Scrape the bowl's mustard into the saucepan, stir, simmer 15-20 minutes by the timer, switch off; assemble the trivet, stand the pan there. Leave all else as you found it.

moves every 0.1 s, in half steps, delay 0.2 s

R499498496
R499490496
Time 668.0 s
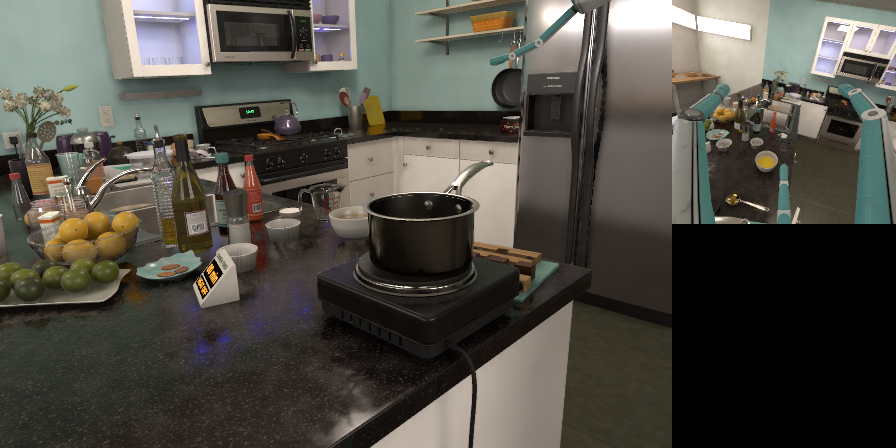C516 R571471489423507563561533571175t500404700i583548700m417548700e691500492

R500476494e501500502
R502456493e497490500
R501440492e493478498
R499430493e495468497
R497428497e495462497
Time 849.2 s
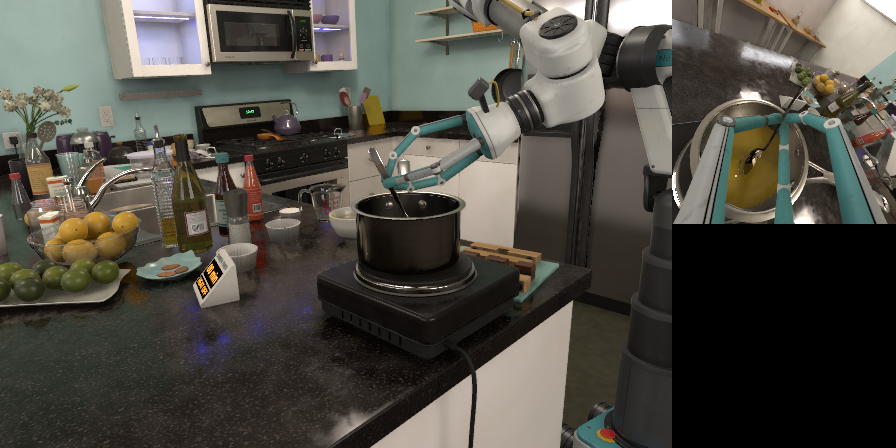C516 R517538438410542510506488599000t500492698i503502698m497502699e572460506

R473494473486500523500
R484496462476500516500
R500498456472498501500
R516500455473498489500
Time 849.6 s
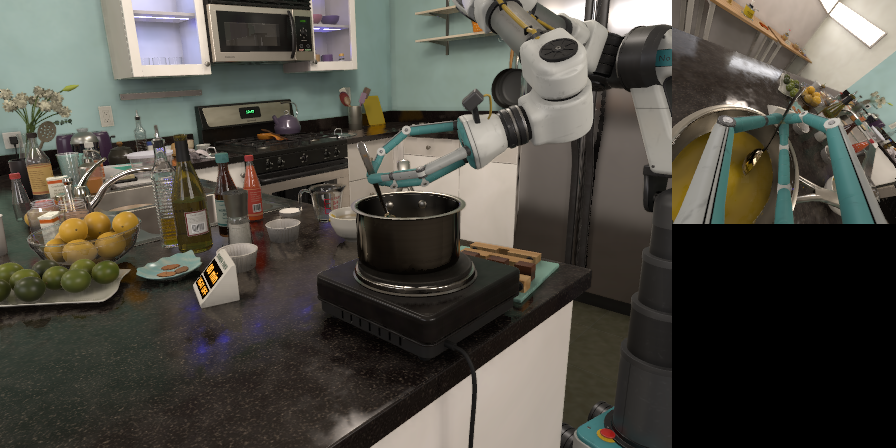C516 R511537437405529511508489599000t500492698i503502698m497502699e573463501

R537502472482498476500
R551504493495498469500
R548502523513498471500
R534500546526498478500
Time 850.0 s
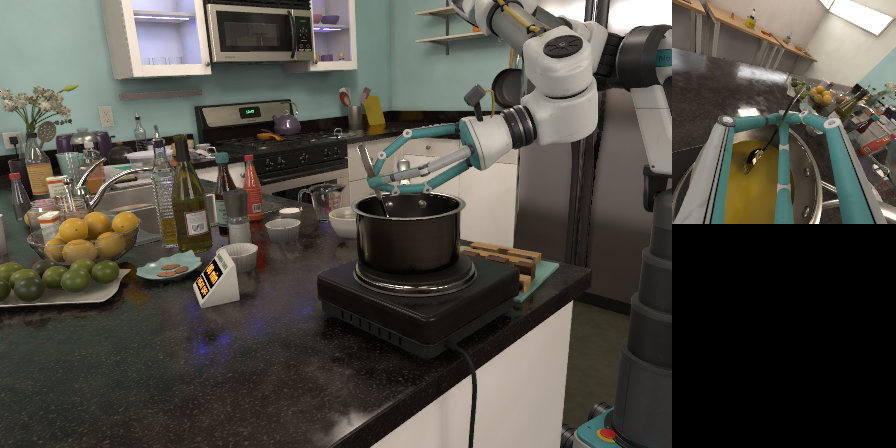C516 R513538431407536506507501600000t500492698i503502698m497502699e572463503

R506496559534498497500
R480494556535500513500
R461492530521500530500
R450490497506500539500
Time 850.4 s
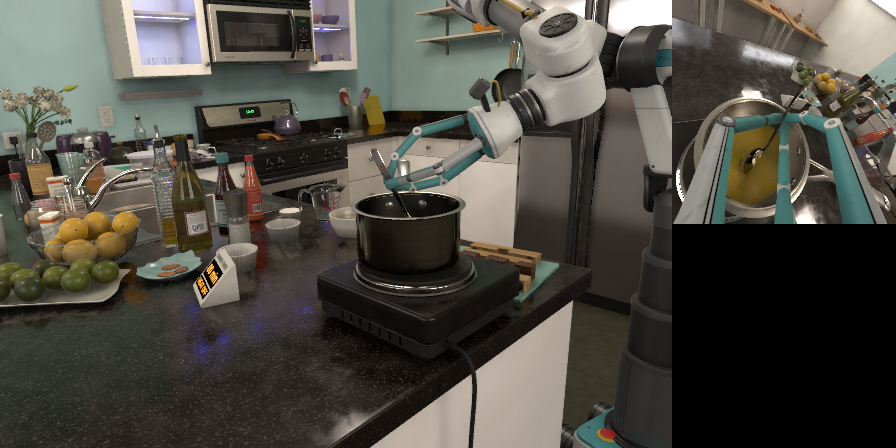C516 R518538438411544510506488599000t500492698i503502698m497502699e572460506

R457492466484498537500
R471494447467498527500
R499498434457498504500
R523502434457498484500
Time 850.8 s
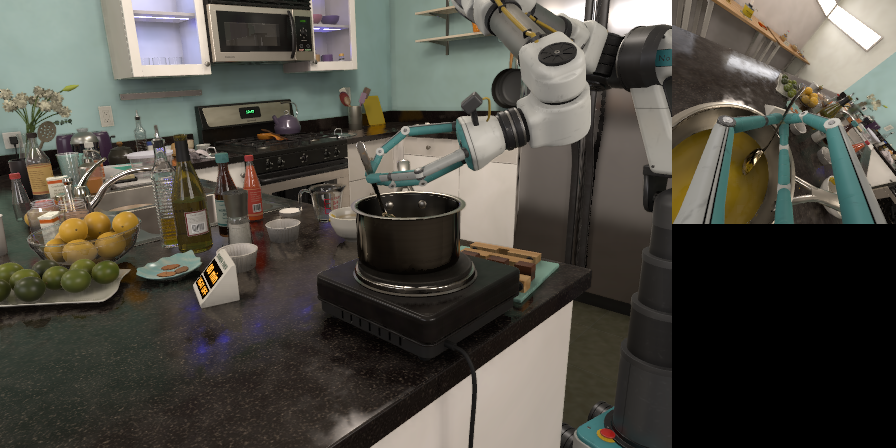C516 R510537438404526511508487599000t500492698i503502698m497502699e573464501

R553506455473498463500
R573506489495498453500
R569502535520496456500
R550498567539496470500
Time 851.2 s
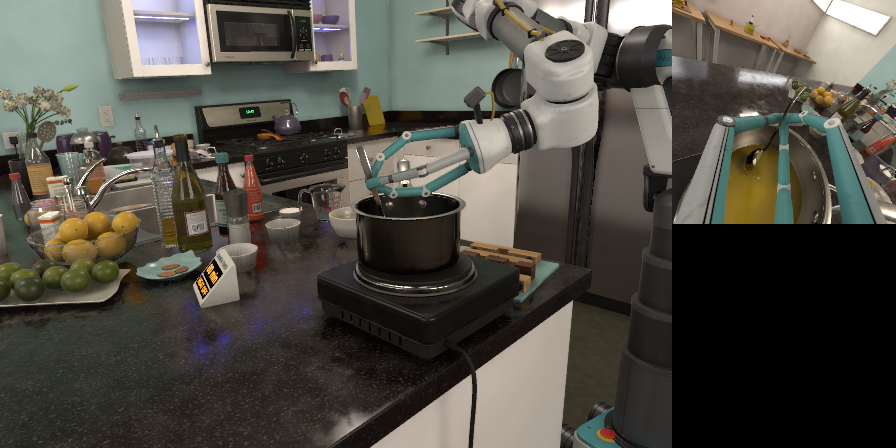C516 R513538429407536505508506600000t500492698i503502698m497502699e572465502

R516496584547496493500e499472526
R490496581545498511500e505476511
R482494557533498513500
R489494531519500510500
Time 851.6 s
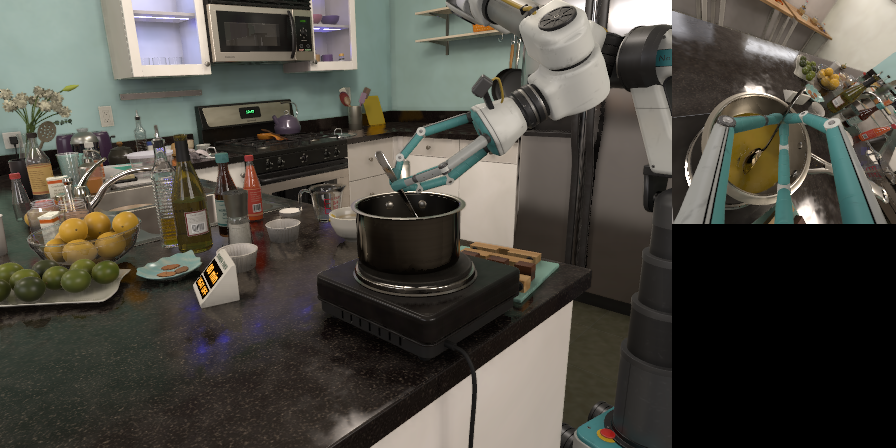C516 R520539439413548511505486599000t500492698i503502698m497502699e571460508

hold
hold
hold
hold
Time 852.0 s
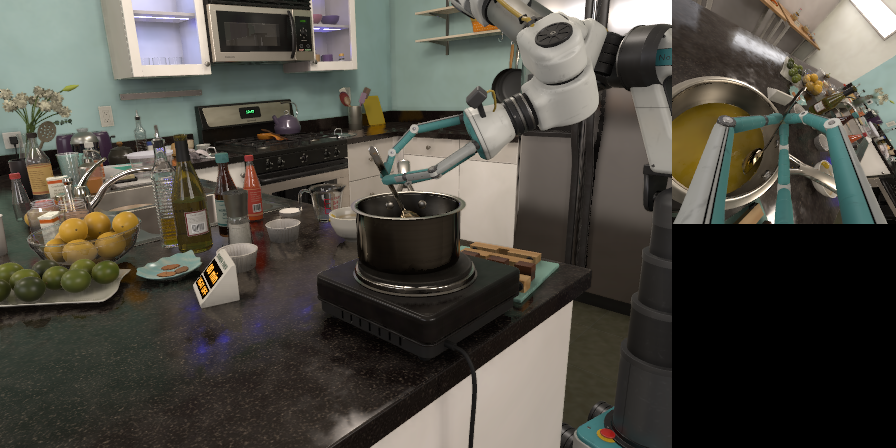C516 R518538445410541516506475597000t500492698i503502698m497502699e572459507

hold
hold
hold
hold
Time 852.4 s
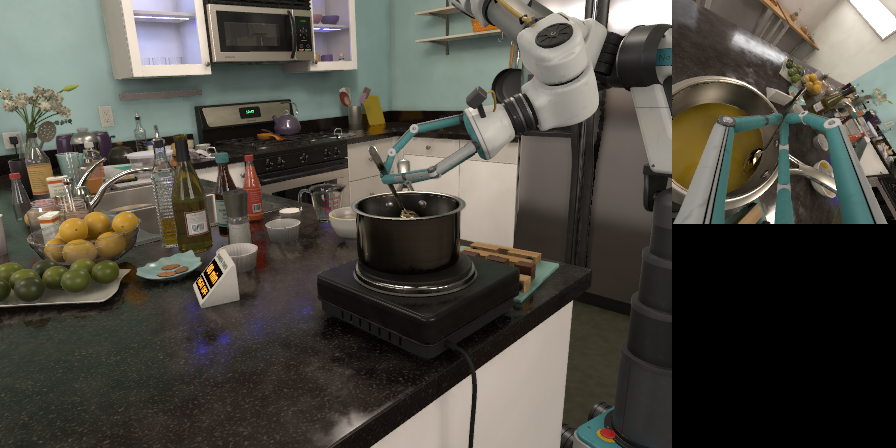C516 R518538445410541516506475597000t500492698i503502698m497502699e572459507

hold
hold
hold
hold
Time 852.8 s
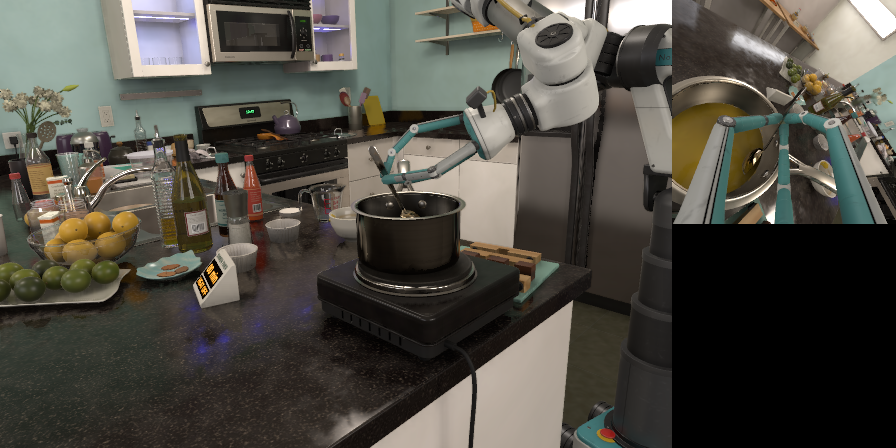C516 R518538445410541516506475597000t500492698i503502698m497502699e572459507

hold
R487496489495498510500
R472492475488498517500
R465492450474498524500
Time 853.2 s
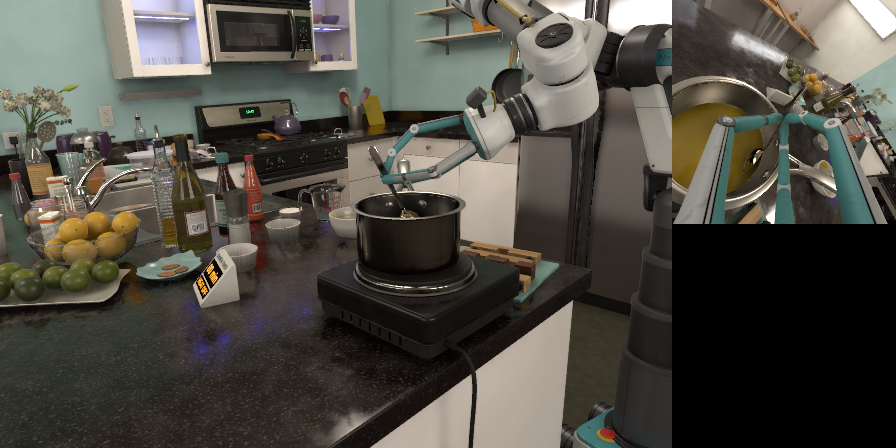C516 R518538445410541516506475597000t500492698i503502698m497502699e572459507

R469492429460500522500
R486498414452498513500
R500502416452498501500
R520502444469498489500
